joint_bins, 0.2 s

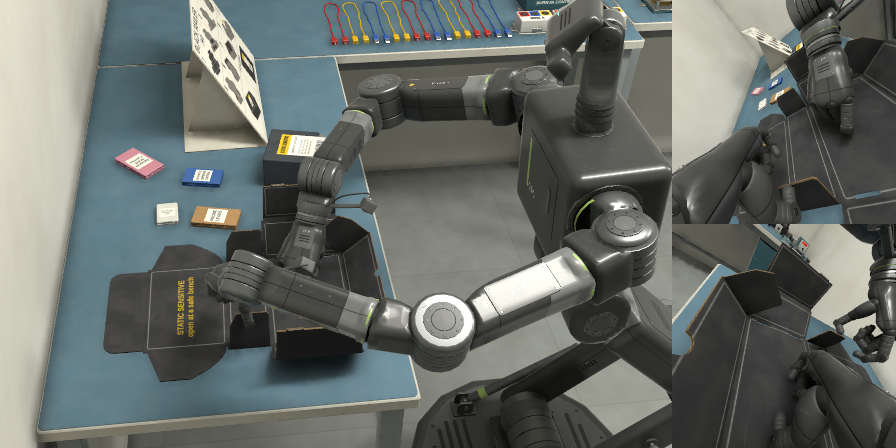R joints 76 31 -80 94 76 -55 -4, 503 -17 -1, 1 0 -100, 43 90 1, 29, tips 15 16 107, 16 78 107, 6 44 74, -10 40 66, -21 40 59. L joints 84 21 -69 51 104 -69 -54, 632 81 66, 2 -8 -100, -24 97 -8, 27, tips 17 -18 106, 16 -77 107, 6 -43 74, -10 -41 66, -22 -39 59. Torso joints 248. Base. Camera 615 1183 1175, -10 -76 -64, -99 12 1

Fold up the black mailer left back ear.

128 128 128 128 128 128 128 75 128 128 128 129 129 127 128 128 128 128 128 128 128 128 128 123 121 127 125 124 135 128 71 128 128 128 128 128 128 128 128 128 128 128 128 128 128 128 128 128 128 128
